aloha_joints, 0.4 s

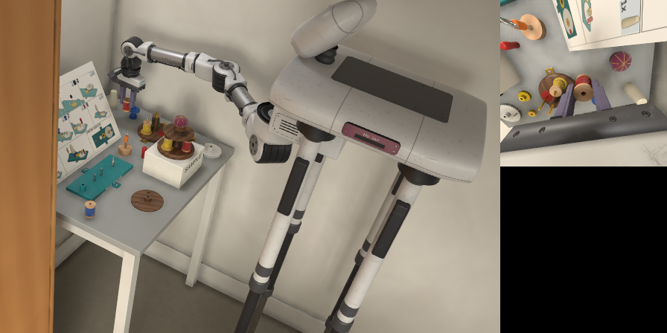R joints 48 95 -100 55 -80 84 -82, 866 -244 124, 0 -1 -100, 100 -4 0, 31. Torso joints 673. Base. Camera -38 1296 1170, 20 -80 -57, -90 -38 23
[0.839, 1.653, -1.752, 0.957, -1.403, 1.475, -1.433, 0.28, 0.673, 0.000, 0.000, 0.000]

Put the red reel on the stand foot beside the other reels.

[1.038, 1.722, -1.736, 1.216, -1.366, 1.479, -1.056, 0.22, 0.673, 0.000, 0.000, 0.000]
